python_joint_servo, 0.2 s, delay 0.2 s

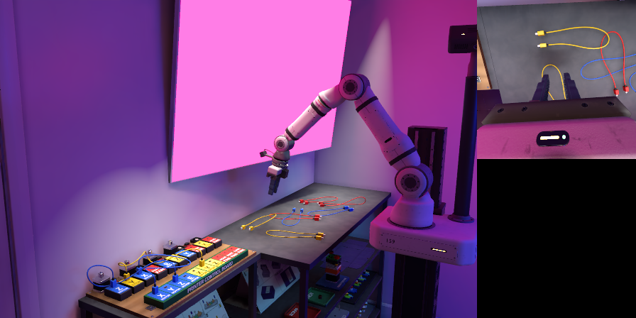R joints 90 30 105 -2 31 -2, 53 -577 184, -2 -24 -97, -100 -5 3, 28. Torso joints 557. Base. Camera 1684 295 654, -83 -53 -18, -54 84 0
arm.servo_j([1.575, 0.525, 1.827, -0.039, 0.546, -0.028])
arm.gripper.move(0.028)
torso.move(0.557)
base.move(0.000, 0.000, 0.000)

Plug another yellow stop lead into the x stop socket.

arm.servo_j([1.557, 0.519, 1.885, -0.169, 0.405, -0.190])
